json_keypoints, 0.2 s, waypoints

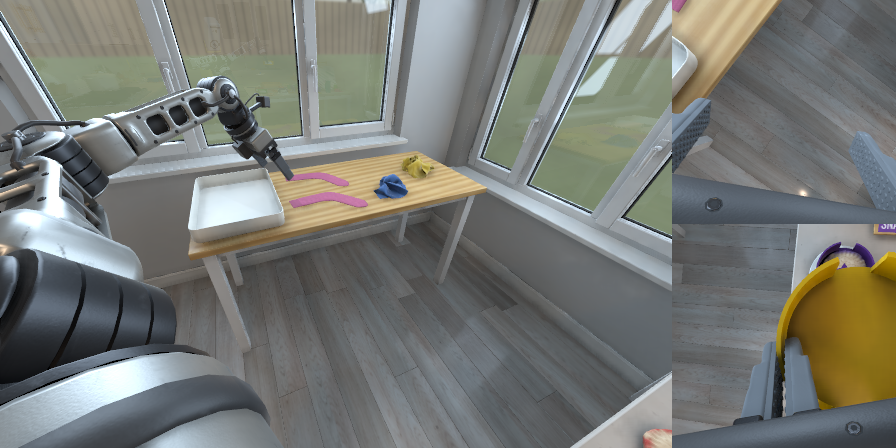R 530 -204 1218, 40 -5 -91, -14 -99 0, 5. L 447 600 1103, 49 -1 -87, -3 -100 0, 110. Base. Head 43 36. Camera 104 60 1364, 60 55 -58, 68 -73 0
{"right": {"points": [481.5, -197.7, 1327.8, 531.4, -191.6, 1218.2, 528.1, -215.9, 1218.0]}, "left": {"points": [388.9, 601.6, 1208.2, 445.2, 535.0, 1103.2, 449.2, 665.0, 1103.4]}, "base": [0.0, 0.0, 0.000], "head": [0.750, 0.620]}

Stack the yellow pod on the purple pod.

{"right": {"points": [497.9, -218.1, 1293.8, 547.6, -215.6, 1184.2, 544.4, -235.3, 1184.1]}, "left": {"points": [389.0, 601.4, 1208.3, 445.3, 534.9, 1103.3, 449.3, 664.8, 1103.5]}}
